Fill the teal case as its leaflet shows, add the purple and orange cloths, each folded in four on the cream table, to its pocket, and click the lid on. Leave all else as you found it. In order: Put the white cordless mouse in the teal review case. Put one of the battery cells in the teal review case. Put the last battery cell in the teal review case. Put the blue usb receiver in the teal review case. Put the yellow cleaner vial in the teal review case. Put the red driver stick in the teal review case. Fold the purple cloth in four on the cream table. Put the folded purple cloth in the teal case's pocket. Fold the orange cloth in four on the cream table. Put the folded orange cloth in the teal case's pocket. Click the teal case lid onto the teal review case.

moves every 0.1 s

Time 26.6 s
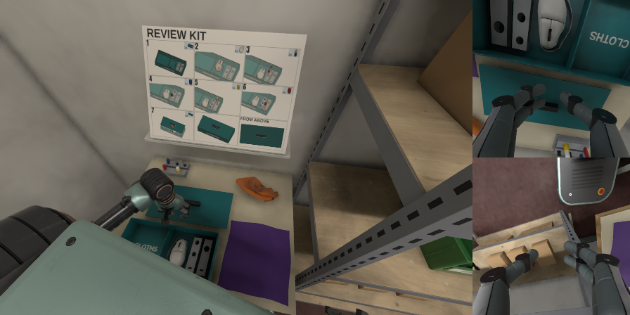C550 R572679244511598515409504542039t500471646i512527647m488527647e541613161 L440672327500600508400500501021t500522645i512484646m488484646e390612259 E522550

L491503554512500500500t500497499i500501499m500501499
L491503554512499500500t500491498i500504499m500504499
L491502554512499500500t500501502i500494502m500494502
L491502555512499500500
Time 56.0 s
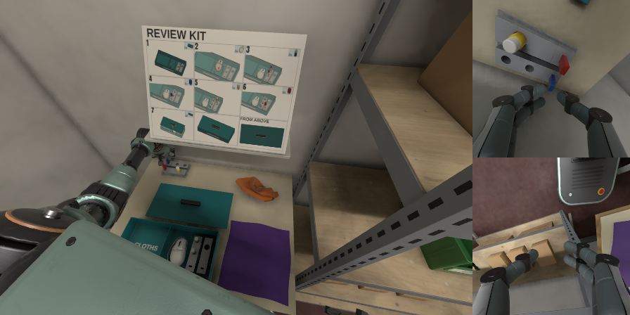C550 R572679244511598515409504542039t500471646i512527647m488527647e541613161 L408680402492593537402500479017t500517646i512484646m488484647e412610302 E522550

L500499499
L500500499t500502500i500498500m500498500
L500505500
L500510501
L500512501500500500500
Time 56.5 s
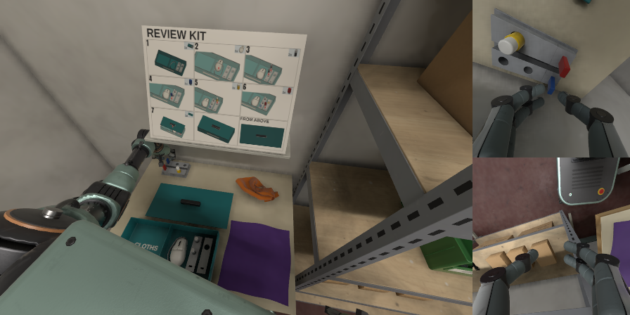C550 R572679244511598515409504542039t500471646i512527647m488527647e541613161 L408682403492593537402500479020t500519646i512482646m488482647e413610303 E522550

L501511500
L501506499
hold
hold
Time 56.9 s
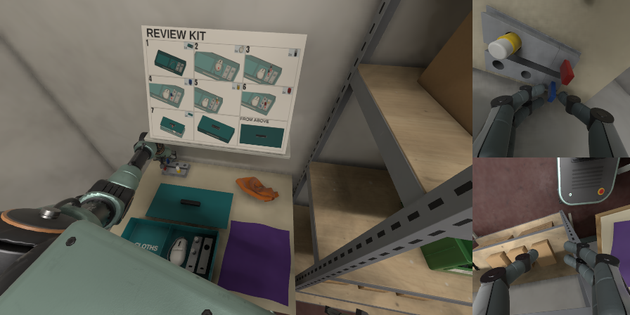C550 R572679244511598515409504542039t500471646i512527647m488527647e541613161 L408686403492593537402500479020t500519646i512482646m488482647e415610304 E522550

L500499499
hold
hold
Lt500495500i500504500m500505500
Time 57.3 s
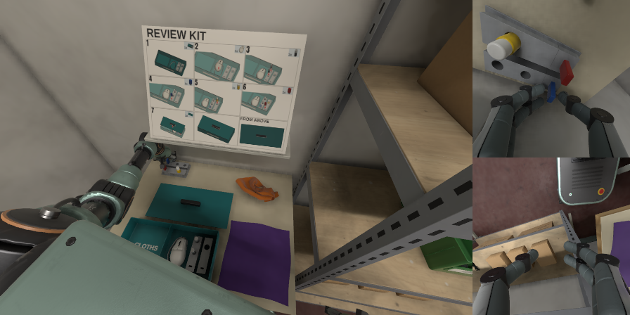C550 R572679244511598515409504542039t500471646i512527647m488527647e541613161 L408686403492593537402500479020t500519646i512482646m488482647e415610305 E522550

Li500505500m500506500
Lt500495500m500506500
Lt500495500i500505500m500506500
Lt500495500i500505500m500506500
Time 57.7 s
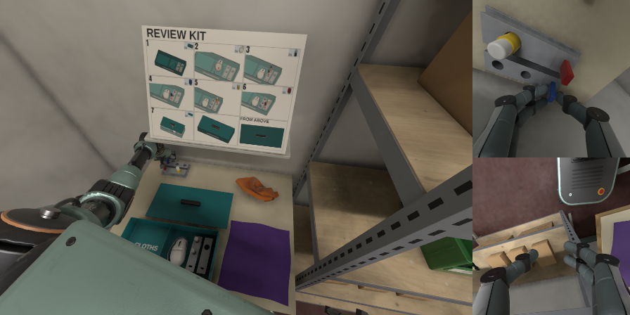C550 R572679244511598515409504542039t500471646i512527647m488527647e541613161 L408686403492593537402500479009t500513646i512487647m488488647e415610305 E522550

Lt500495500i500505500m500506500
Lt500495500i500505500m500506500
Lt500499499i500501499m500502499
Lt500496498i500503498m500503498
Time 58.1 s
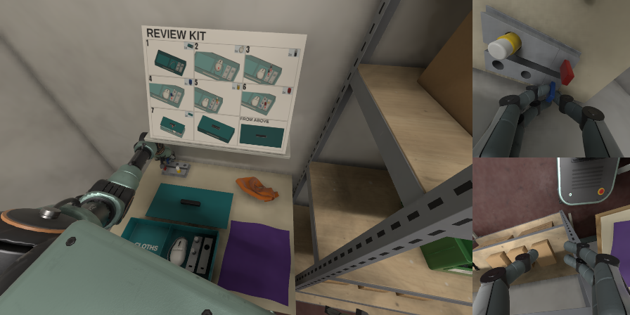C550 R572679244511598515409504542039t500471646i512527647m488527647e541613161 L408686403492593537402500479000t500510646i512490647m488494647e415610305 E522550

Lt500495497i500505498
Lm500503499
L500498499
Li500506498
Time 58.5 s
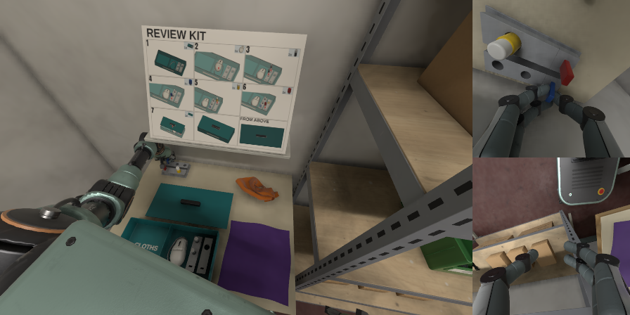C550 R572679244511598515409504542039t500471646i512527647m488527647e541613161 L408686403492593537402500479000t500508645i512490647m488496646e415610305 E522550

hold
hold
L500489499
L500480498501500501500
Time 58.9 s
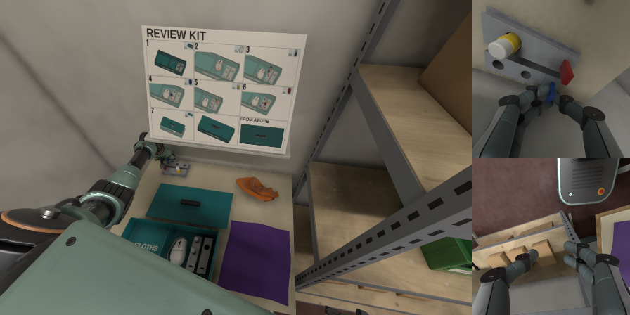C550 R572679244511598515409504542039t500471646i512527647m488527647e541613161 L408686403492593537402500479000t500509645i512490647m488496646e415610304 E522550

L501472492506500502500
L505471485512501503500
L509474475512505503500
L516482461506511504500
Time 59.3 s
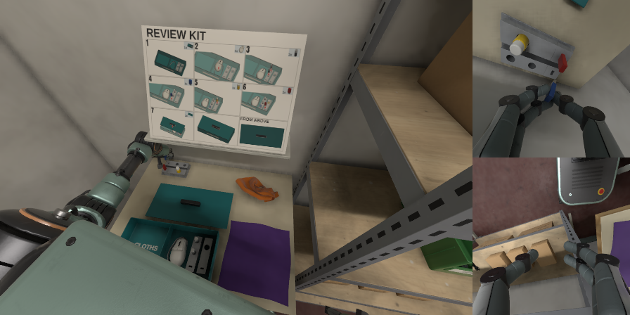C550 R572679244511598515409504542039t500471646i512527647m488527647e541613161 L409674398490587548402499482000t500508645i512490647m488497646e403612291 E522550

L521490451499516505500
L523495447496518506500
L523495446494518506500
L523495447492518506500
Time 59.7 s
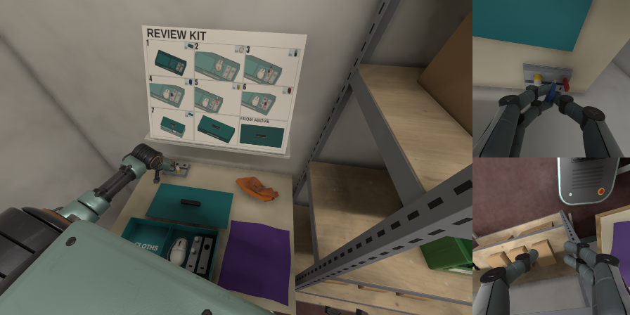C550 R572679244511598515409504542039t500471646i512527647m488527647e541613161 L418671377494588547401490505000t500508645i512490647m488497646e390609277 E522550

L523495447490519505500
L522496447491519504500
L522497446492519503500
L521497447493519502500
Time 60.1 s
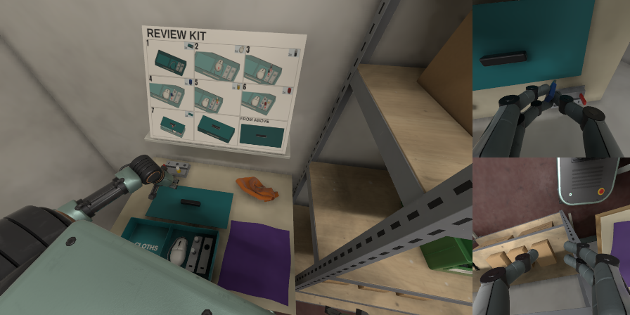C550 R572679244511598515409504542039t500471646i512527647m488527647e541613161 L426670357498592538405486529000t500508645i512490647m488497646e382603269 E522550

L522497447493520501500
L522497447492520501500
L522497447491520501500
L522496447491520501500
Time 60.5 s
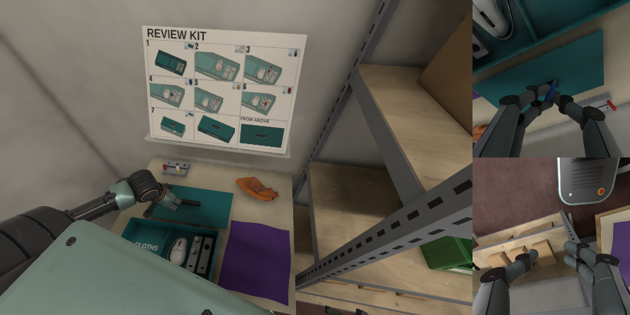C550 R573679244511598515409504542039t500471646i512527647m488527647e541613161 L435669335506596528418489556000t500508645i512490647m488497646e376596264 E522550

L521497448492519501500
L522497448492519500500
L522497448491519500500
L522497448489520499500
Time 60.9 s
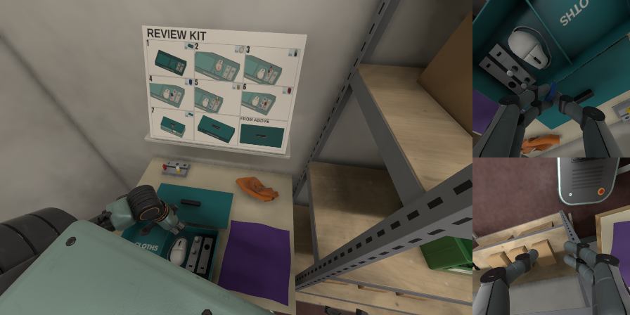C550 R572679244511598515409504542039t500471646i512527647m488527647e541613161 L445668310511599512439497580000t500508645i512490647m488497646e378599253 E522550

L522498448488520498500
L522499448488519498500t500497499i500506497m500501499
L520505455492517499500
L515516467499512500500
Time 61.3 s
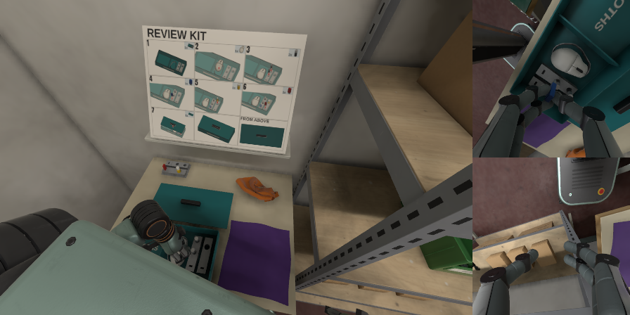C550 R573679244511598515409504542039t500471646i512527647m488527647e541613161 L454668289514599494463511592000t500508645i512491646m488497645e394610232 E522550

L510526477505508502500
L505528487508504503500
L502524495509502503500
L499515500
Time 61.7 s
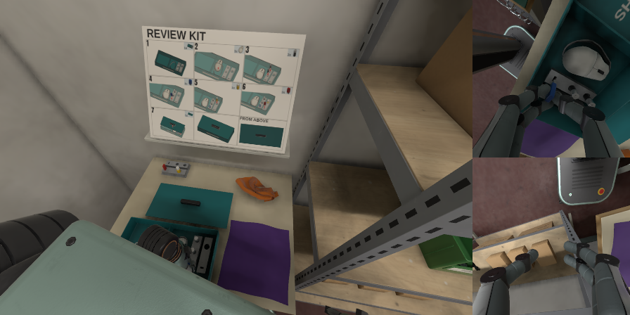C550 R572679245511598515409504542039t500471646i512527647m488527647e540613162 L456679283511599503470501595000t500508645i512491646m488497645e415611211 E522550

hold
L499500502501500500500
hold
hold
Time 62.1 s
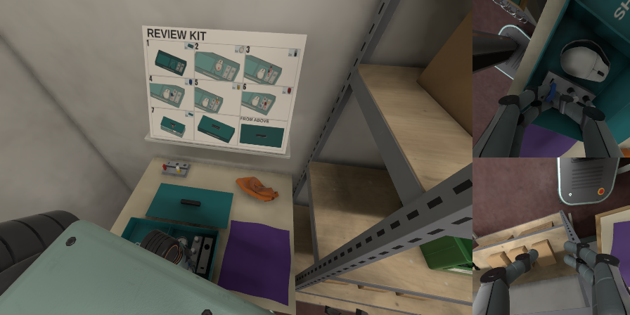C550 R572679245511598515409504542039t500471646i512527647m488527647e541613161 L456680283510599505470499595000t500508645i512491646m488497645e417611209 E522550

hold
hold
hold
L500501501
hold
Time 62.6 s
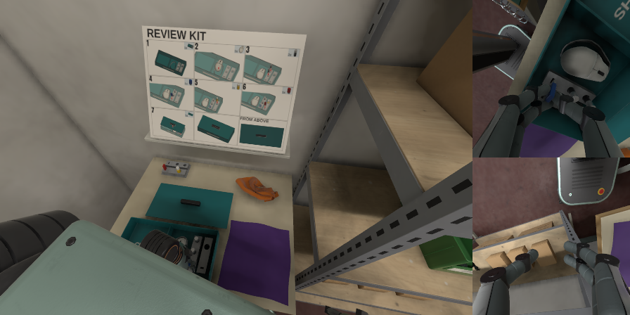C550 R572679245511598515409504542039t500471646i512527647m488527647e541613161 L456680283510599505470499595000t500508645i512491646m488497645e416611209 E522550

hold
L500500501
L501501502498498499500
L501503502496496499500
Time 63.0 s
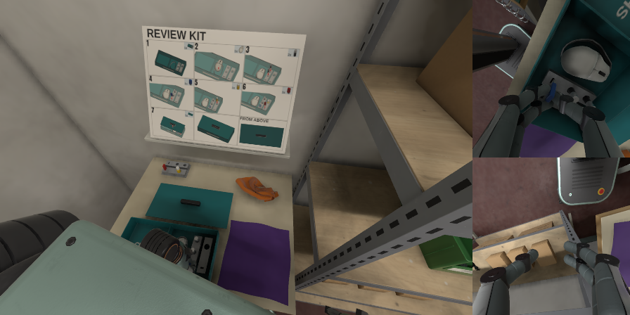C550 R572679245511598515409504542039t500471646i512527647m488527647e540613162 L456681283511599503468500595000t500508645i512491646m488497645e416611211 E522550

L500504503495496499500
L500504503495496498500
L500503502
hold
